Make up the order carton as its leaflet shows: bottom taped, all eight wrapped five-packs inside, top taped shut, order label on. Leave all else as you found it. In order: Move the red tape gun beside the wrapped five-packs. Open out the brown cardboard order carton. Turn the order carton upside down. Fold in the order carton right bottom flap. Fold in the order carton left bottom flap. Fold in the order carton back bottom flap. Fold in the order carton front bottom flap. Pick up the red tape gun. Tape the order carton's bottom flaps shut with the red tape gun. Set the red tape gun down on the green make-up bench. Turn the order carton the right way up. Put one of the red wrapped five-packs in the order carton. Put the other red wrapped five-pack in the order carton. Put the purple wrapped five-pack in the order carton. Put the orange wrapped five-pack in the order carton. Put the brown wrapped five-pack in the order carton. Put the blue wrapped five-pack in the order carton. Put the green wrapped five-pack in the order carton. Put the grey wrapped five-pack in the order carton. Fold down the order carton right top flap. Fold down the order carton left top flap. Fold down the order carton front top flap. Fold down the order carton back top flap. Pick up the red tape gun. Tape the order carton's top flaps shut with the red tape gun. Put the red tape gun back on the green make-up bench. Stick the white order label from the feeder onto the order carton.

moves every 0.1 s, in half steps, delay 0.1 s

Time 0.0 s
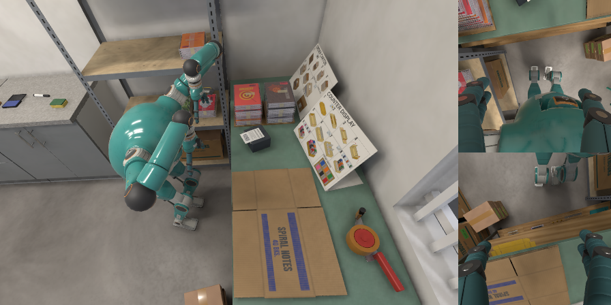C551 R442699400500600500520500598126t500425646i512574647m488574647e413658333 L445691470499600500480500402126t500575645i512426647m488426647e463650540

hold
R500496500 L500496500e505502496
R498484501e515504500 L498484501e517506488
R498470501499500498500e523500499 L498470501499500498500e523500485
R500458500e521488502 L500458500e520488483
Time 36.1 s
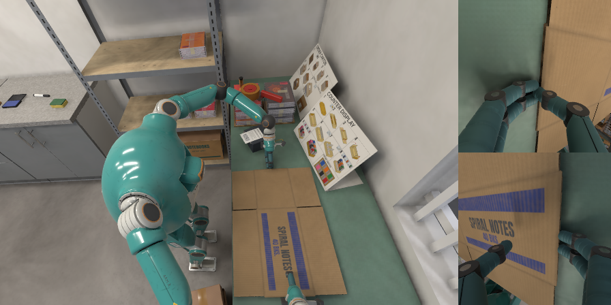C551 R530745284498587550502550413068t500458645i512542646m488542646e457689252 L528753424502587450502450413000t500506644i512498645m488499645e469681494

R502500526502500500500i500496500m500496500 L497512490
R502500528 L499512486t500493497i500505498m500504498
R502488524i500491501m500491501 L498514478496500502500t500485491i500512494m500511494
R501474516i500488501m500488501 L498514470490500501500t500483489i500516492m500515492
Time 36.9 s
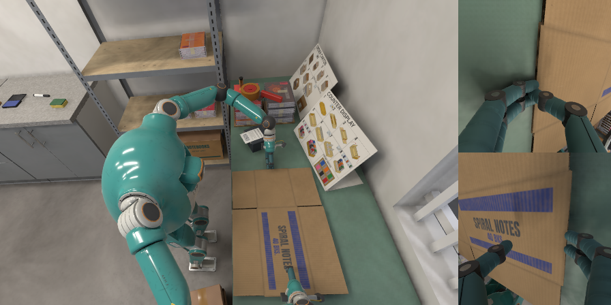C551 R530738286499588548501548412077t500458645i512552646m488552646e456686251 L528753421502583445502445417000t500500640i512498644m488498644e469683494

R502460500i500476499m500476499 L496512450t500501501i500501500m500506499e509514485
R504460500i500476499m500475498 L494512448t500503502i500501500m500505499
R504460500i500477499m500476498 L494512446
R502464500i500478498m500478498 L494514448494502502500t500502502m500506499
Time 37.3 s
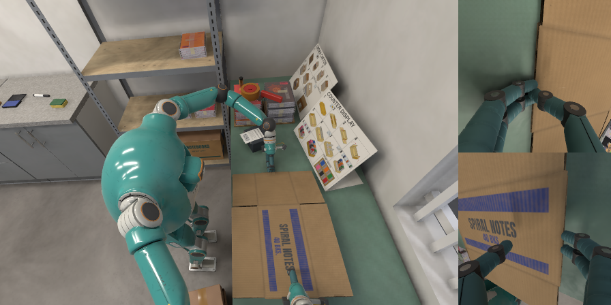C551 R530728281499588547501547412069t500458645i512544646m488544646e456681250 L528752416503581441502441419000t500500641i512496646m488497646e470684492

R502464504i500480498m500480498 L495512452
R503464508 L493512456
R503472512i500486499m500486499 L493512462
R503484512i500489499m500489499 L494512466
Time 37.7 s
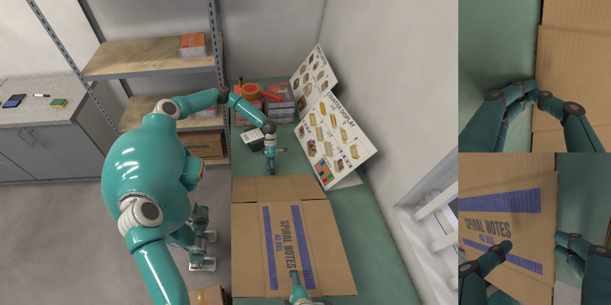C551 R530719279499588548501548412059t500458645i512534646m488534645e457677249 L528752412502580441502441420000t500499642i512496646m488497646e472685490

R501496512i500492500m500492500
Ri500494500m500494500
R501504512i500496501m500496501
Ri500497501m500497501
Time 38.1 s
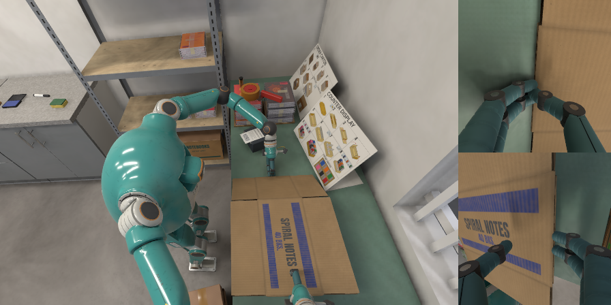C551 R530718279499588548501548412059t500458645i512533646m488533646e457676249 L528752411502580441502440420000t500499642i512496646m488497646e472685490

Ri500498501m500498501
Ri500498500m500498500
R501498512i500498500m500498500 L494510474
R501486516 L494510472
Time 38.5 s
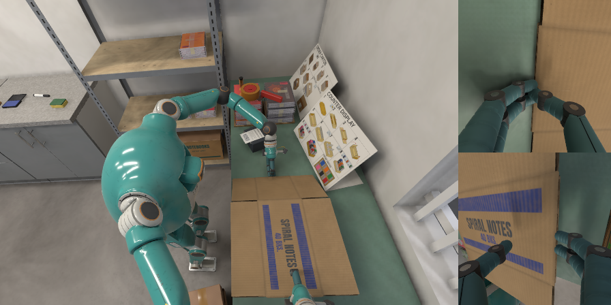C551 R530717279499588548501548412063t500458645i512538647m488538647e457676249 L528752411502580440502440420000t500500642i512496646m488497646e472685490

R502464524i500496500m500496500 L496508468
R500442534 L495508462
R501434546 L495506458
R500440560 L495506456i500502499
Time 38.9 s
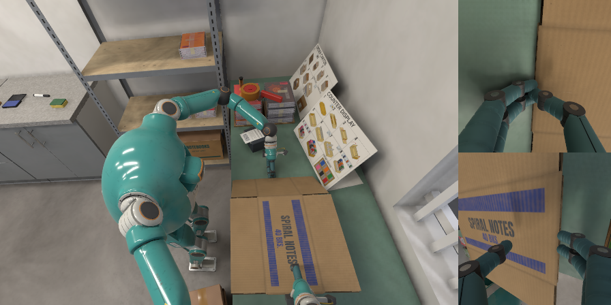C551 R530710282499587548501548413066t500458645i512541647m488541647e458674249 L529752408502580440502440420000t500500642i512496646m488497647e473685488

R499454574i500494499 L495504458
R500470586 L495504460
R501486592m500496500 L497502462
R499502596508498501500i500498500 L498502466
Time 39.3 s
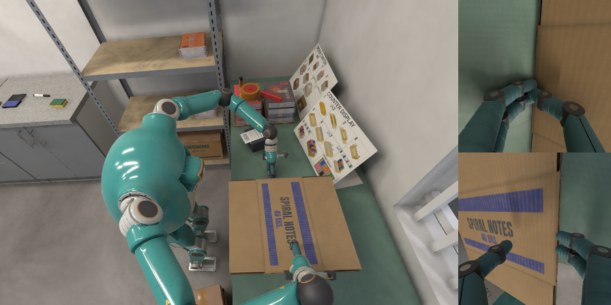C551 R530696296500588548502548412063t500458645i512538646m488538646e462670251 L528752404502580440502440420000t500499641i512495646m488496647e475686486

R499514596510498503500i500502501m500502501 L498502478492500501500
R500500590512500501500i500502501m500501501 L498500506492500499500m500503498
R498502590512500499500m500501501 L498498522490500499500m500503498
R498514590514500499500i500501501m500501501 L498498530490500501500
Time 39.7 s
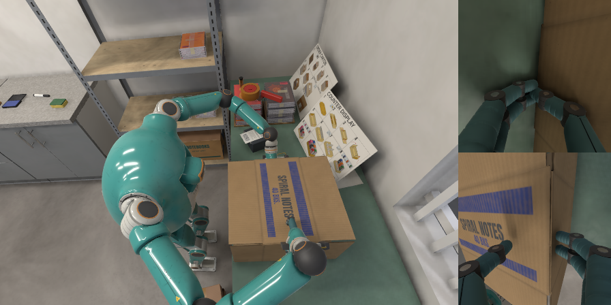C551 R530696315499586551502551414064t500458645i512539646m488539646e467672256 L528752401502578437502437422000t500502643i512496646m488498647e474687486

R500524586514500501500 L498498534490500501500t500498499i500503498m500504497
R500532580514500501500i500501501 L499500538490500501500t500496498i500505498m500505497
R500538578514500501500 L499500544490500501500t500495498m500506497
R499544574512500501500i500501500m500501500 L500500552490500501500t500495498i500506498m500507497
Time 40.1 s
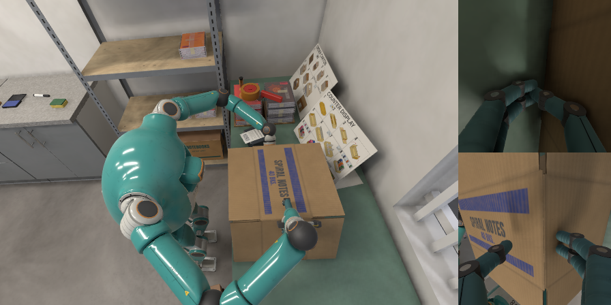C551 R529700334499581559502559419065t500458645i512540647m488540647e471678261 L528751408502573431502431427000t500501643i512496645m488497646e469689491

R498542560510500499500 L499502548490500501500t500501501i500502500m500503499
R499534542508500499500 L498502534492500501500t500503501i500499500m500501499
R500520524 L499502520t500504501m500500499
hold
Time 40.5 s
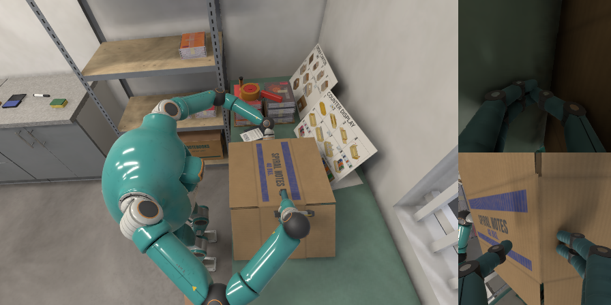C551 R529708348498576565502565424066t500458645i512541647m488541647e474686266 L528751418502568426502426432000t500502643i512496646m488497646e464691495

R500504502502502500500 Lt500502501
Rm500501499 Lt500502501
hold
R500500496502502498500t500493500i500507499m500508499 L498500500500500500500t500507502i500496501m500496501
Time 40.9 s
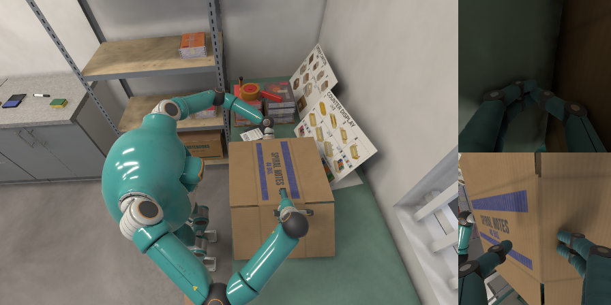C551 R529708348499575566501566425066t500458645i512541647m488541647e474687266 L528751419502567426502426433000t500502643i512495646m488496646e464691495

R499496486506508494500i500509499m500507500 Lt500524504i500480503m500479503
R500490470509516485500i500510499 L500498502498498498500t500542503i500461502m500461502
R499484456514526475500i500505500 L500496506t500541501i500458500m500458500
R496482448518532471500i500500501m500502500 L497502512498498500500t500534498i500460498m500460498
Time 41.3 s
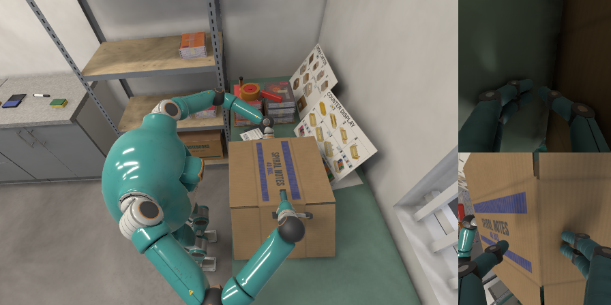C551 R529707345508573568501568427079t500452645i512548646m488546646e469687261 L528749418503566425502425434019t500521647i512485647m488485648e463691496

R496482448520532469500m500502500 L495510514498498502500t500525496i500464496m500464496
R500486446524528474500i500498500e406526451 L495510512494496500500t500518496i500467496m500466496
R502496438533520482500i500499500m500502501 L495502508490492499500i500467496m500466496
R503508428539512491500 L494492504484488497500t500507499i500469496m500468496
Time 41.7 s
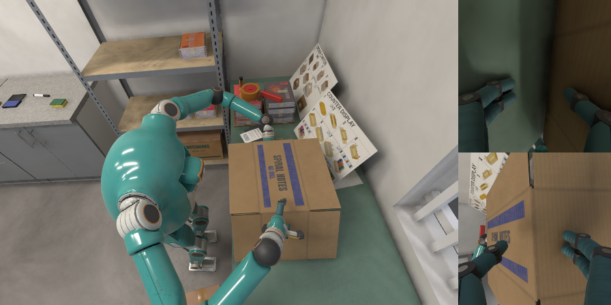C551 R529703333538557573501578438080t500451645i512549647m488548646e449690248 L528746419505564423502423436076t500555644i512462646m488463646e462690497

R504516419546506497500 L496478496480486495500t500503500i500471496m500469495
R504526419548502499500 L495470488475484494500t500500501i500477496m500475495
R503532426544500499500m500499500 L497464482472482494500t500492502m500483496
R501536436536500499500 L496456476467478490500t500491502i500495499m500493499
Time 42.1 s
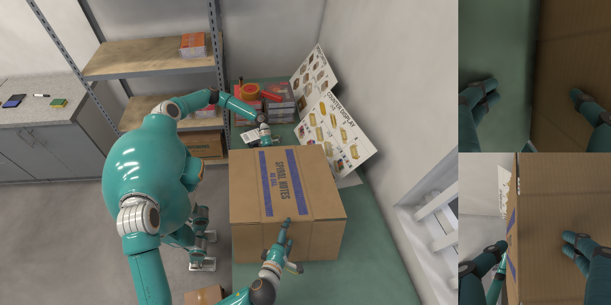C551 R530706317544531584501594466081t500451645i512548647m488550647e434705248 L528740417516552416504415448107t500560643i512436643m488437643e456693501

R502542446528500502500m500498500 L496448470463474489500t500492502i500514504m500512504
R501546456522500500500 L496448466459474489500t500496501i500519505m500519505
R501548464516500501500 L497450460459474487500t500498500i500518504m500519504
R502540474510500501500 L499460460465476488500t500498500i500511502m500512502
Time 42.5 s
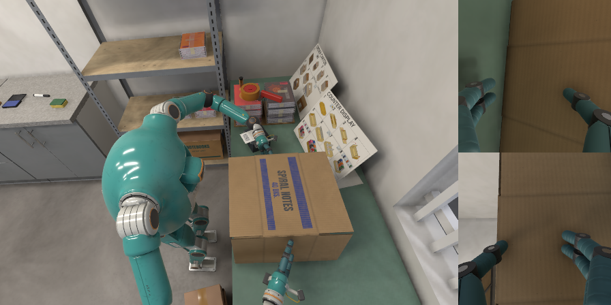C551 R530715304544509589501599489080t500451645i512548647m488548647e430718256 L528727409537523410504403476091t500551646i512443646m488442645e444704502

R501528484506500502500 L500472468475482494500
R499516492 L501486480484490497500
R500508498 L499496492t500501500
Lt500501500
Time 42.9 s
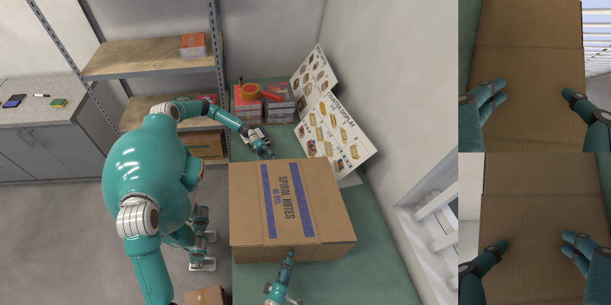C551 R530720300544506590501600494080t500451645i512548647m488548647e430719258 L528722403548507412501400493082t500549646i512450647m488450646e441712499

R500502500500500500500
hold
hold
hold
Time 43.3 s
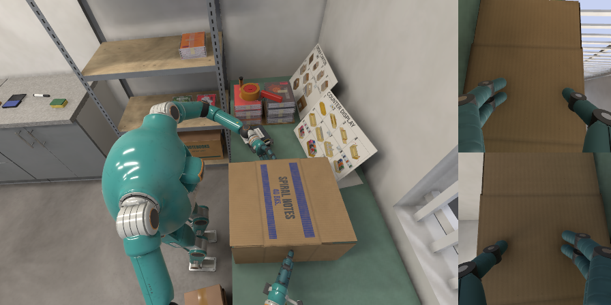C551 R530720300544505590501600494080t500451645i512548647m488548647e430720258 L528722403548507412501400493083t500550646i512450647m488450646e441712499

R500502506 L501500486
R501502510498500500500 L502500474498500500500
R501500510 L502500470
R501500508498500500500 L502502474
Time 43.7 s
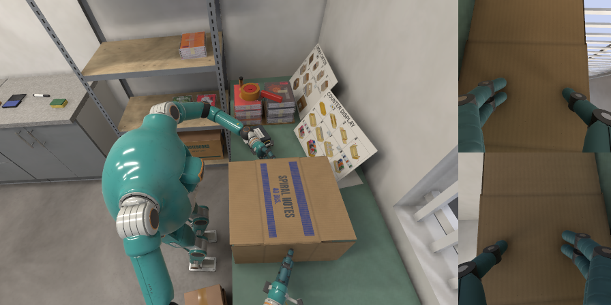C551 R530720302544506590501600493080t500451645i512548647m488548647e430720258 L528722400548506412501400494083t500550646i512450647m488450646e442713497

R499500510 L499502480
Rt500500501 L497500484
L497500486500502500500m500501501
hold
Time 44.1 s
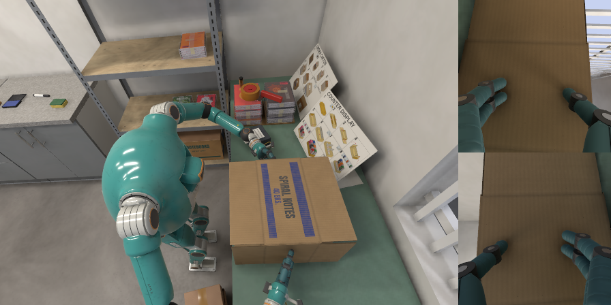C551 R530720301545506589500600493080t500451645i512548647m488548647e430720258 L529722398549506413501400494084t500551645i512450647m488450646e443713496

hold
R499502512
L497500488t500499500
R499500512
R499498512t500500501 L497498488
R501484512498498504500 L499484488498502502500t500499501
R503466512499498508500m500500499 L501466488498502506500t500499501
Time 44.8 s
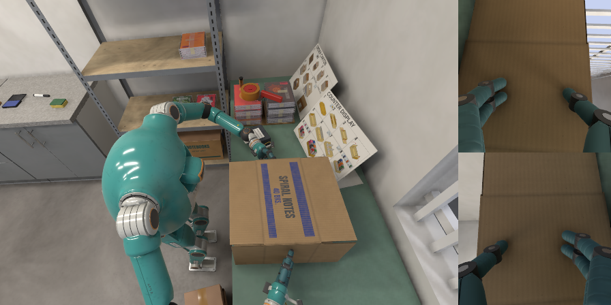C551 R530720301545506589501600493080t500451646i512548647m488548647e430720258 L529722399548506413501400494083t500551645i512450647m488450646e443713496

R509440511499498518500t500499500 L505438488499502518500m500503501
R513422511500498530500 L507420485498502530500
R515420513499498536500t500498500 L509418487498502534500m500504501
R513428513499498538500m500498501 L511428489501504536500t500501500m500505501
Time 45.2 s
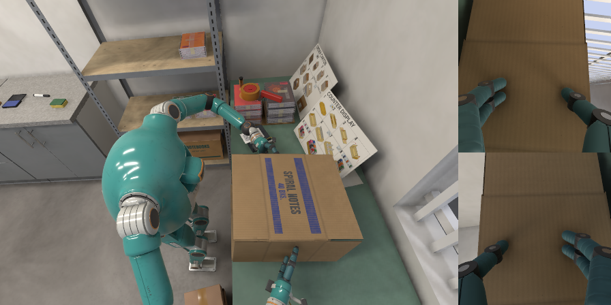C551 R532709301544511589487599494080t500452646i512548647m488549645e433712252 L530710398548511413514401496082t500549646i512450647m488448647e451697502

R511438513499500538500 L509436489501504536500t500502500
R511446513499500538500t500498500 L507444487501502536500m500505501
R509452511499498538500 L505452488499502536500t500502500m500506501
R507456512499498536500t500498500m500498502 L507456487499502536500
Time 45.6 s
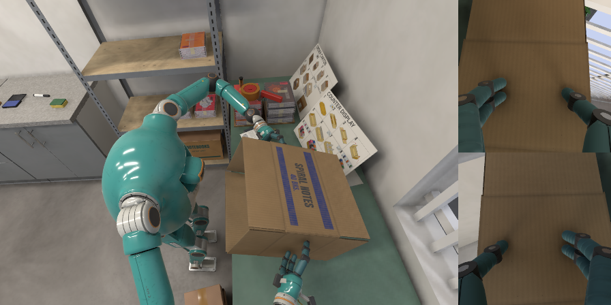C551 R535696301539524589461592493080t500451646i512548647m488549646e439697246 L533698399543523413541409496083t500549646i512451647m488449647e459672504

R507464512499498538500 L505464488501502536500t500502500
R507472512501498538500 L505470490501502538500
R505476514501500538500 L503478490499502538500m500505501
R505480518501500536500 L504482494499500536500m500505500
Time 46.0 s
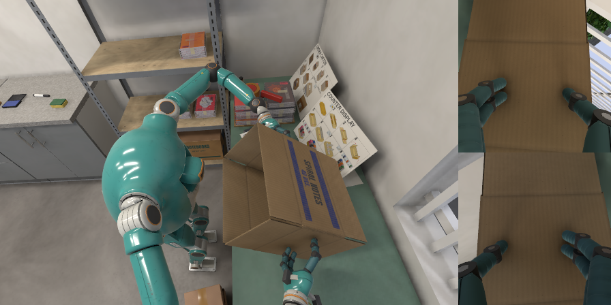C551 R536689301530534589437577492080t500451646i512548647m488548647e446686245 L535690399535533412564423496083t500551645i512451647m488450647e463658502

R498486530501500536500 L496486506499500536500
R493492543501500538500 L491490519499500538500
R488498551501500538500 L486498531499500538500
R486502553501500536500 L485504537499502536500
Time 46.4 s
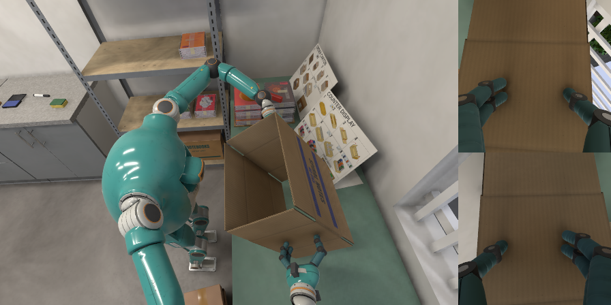C551 R536686305519543589416554492080t500451646i512548647m488548647e453679247 L534688404523542412584446497084t500552645i512451647m488451646e463651501

R482512553501498536500m500499500 L483514543497500536500t500499500m500504501
R480520554501498538500 L481520545499500538500
R480528552501500538500 L481528547499500538500t500498500
R481532547501500536500m500501500 L481534547499500538500
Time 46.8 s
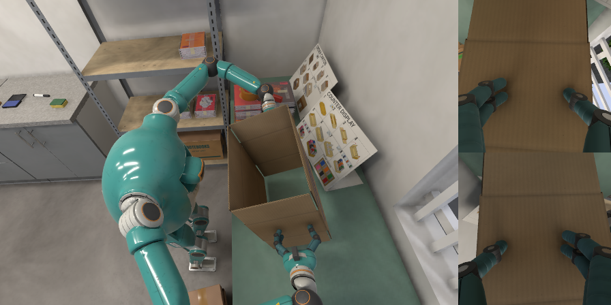C551 R532690315506546588405529491081t500450646i512548647m488547647e457679249 L530691414511546412596471497084t500552645i512451647m488452647e460651502

R481544543501500536500 L481546547499500536500m500503500
R483552539500500532500 L483552545500500534500m500501500
R490542527500500522500t500501500 L490542527500500522500m500498500
R495526516499500510500 L496526504499500510500m500497500
